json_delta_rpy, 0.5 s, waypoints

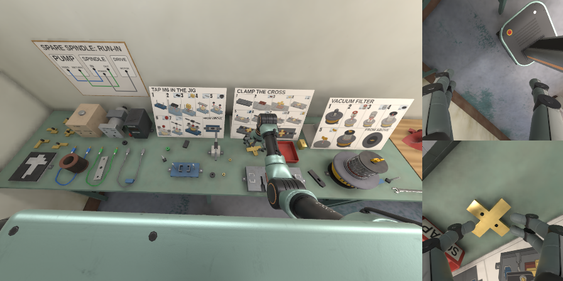R 546 -236 886, 0 0 -100, 54 84 0, 56, tips 0 -37 135, 12 36 136, -12 36 136. L 109 331 832, 0 0 -100, -64 -77 0, 126, tips 0 75 145, 12 -74 147, -12 -74 147. Base. Camera 121 3 1609, 54 2 -84, 3 -100 0

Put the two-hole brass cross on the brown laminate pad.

{"right": {"position": {"x": 0.7, "y": 0.6, "z": -20.8}, "rotation": {"roll": 0.1, "pitch": 0.0, "yaw": 0.0}, "thumb": {"thumb_x": 0.0, "thumb_y": -0.2, "thumb_z": 0.2}, "index": {"index_x": 0.0, "index_y": 0.3, "index_z": 0.1}, "middle": {"middle_x": 0.0, "middle_y": 0.3, "middle_z": 0.1}}, "left": {"position": {"x": -0.2, "y": 0.0, "z": 0.0}}, "base": {"forward": 0.0, "left": 0.1, "turn_left": 0.0}}
